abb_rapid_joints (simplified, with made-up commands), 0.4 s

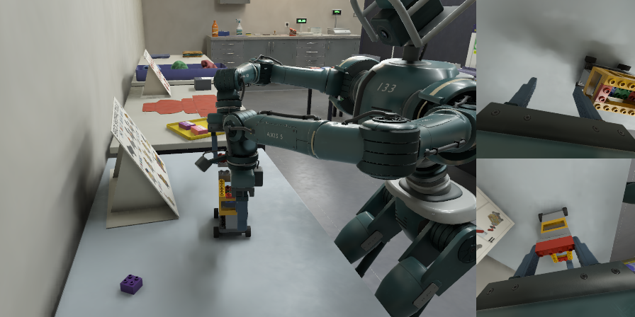R joints 96 32 -90 95 -78 74 -19, 484 -45 167, 4 34 -94, -99 14 1, 63. L joints 96 35 -98 94 94 -85 49, 492 150 107, 1 0 -100, -15 -99 0, 72. Torso joints 301. Base. Camera 642 894 533, -18 -92 -36, -98 19 0
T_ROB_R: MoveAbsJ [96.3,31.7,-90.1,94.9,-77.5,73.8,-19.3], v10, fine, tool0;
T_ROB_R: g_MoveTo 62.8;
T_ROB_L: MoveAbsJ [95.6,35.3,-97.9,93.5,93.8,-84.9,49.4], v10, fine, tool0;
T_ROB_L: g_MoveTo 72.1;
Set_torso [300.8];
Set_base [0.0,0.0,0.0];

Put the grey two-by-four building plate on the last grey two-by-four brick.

T_ROB_R: MoveAbsJ [96.0,31.7,-90.2,95.0,-77.9,73.4,-19.2], v10, fine, tool0;
T_ROB_R: g_MoveTo 52.9;
